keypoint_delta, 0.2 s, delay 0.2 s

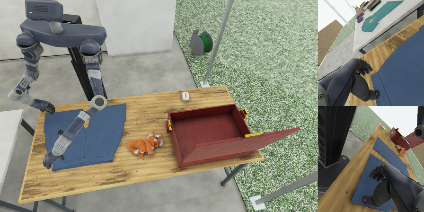R -809 1193 846, 0 100 0, 100 0 10, 60, tips 15 10 125, 21 84 126, 4 85 126, -12 85 122, -28 87 109. L -620 1193 455, 0 100 -1, 95 0 32, 60, tips 15 -9 124, 21 -84 126, 4 -85 125, -12 -85 121, -28 -87 109. Base. Camera 1262, 2 80 60, 100 -3 0

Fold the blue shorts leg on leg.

R496527493498501500507498501t500500500i500500500m500500500r500500500 L498527497501501501492499499t500501500i500500500m500500500r500500500l500500500
